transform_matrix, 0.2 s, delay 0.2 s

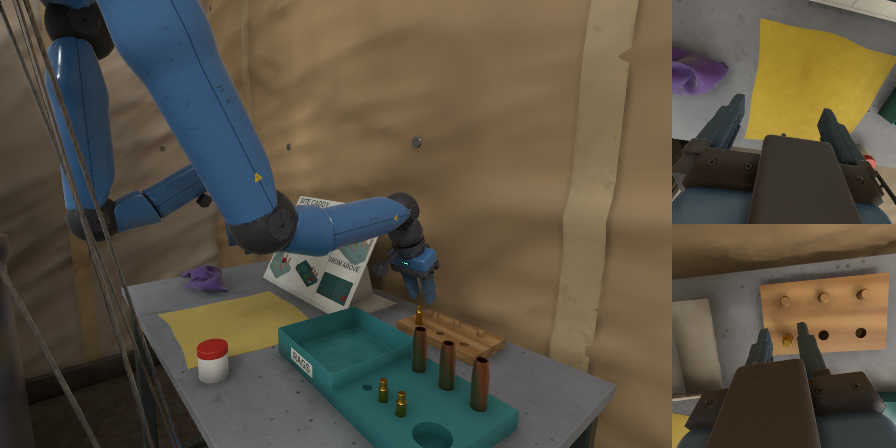R 649 -165 89, 42 4 -91, 9 -100 0, 33. L 382 216 171, 9 0 -100, 0 -100 0, 94. Base. Camera -5 -685 399, 60 78 -18, 79 -61 0
right matrix: 0.903 0.086 0.421 0.649 0.078 -0.996 0.037 -0.165 0.423 0.000 -0.906 0.089; gripper: 0.033
left matrix: 0.996 0.001 0.085 0.382 0.001 -1.000 0.000 0.216 0.085 0.000 -0.996 0.171; gripper: 0.094
base: 0.000 0.000 0.000

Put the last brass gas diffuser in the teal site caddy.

right matrix: 0.902 0.086 0.423 0.649 0.078 -0.996 0.037 -0.165 0.424 -0.001 -0.906 0.074
left matrix: 0.996 0.001 0.085 0.381 0.001 -1.000 0.000 0.216 0.085 0.000 -0.996 0.172
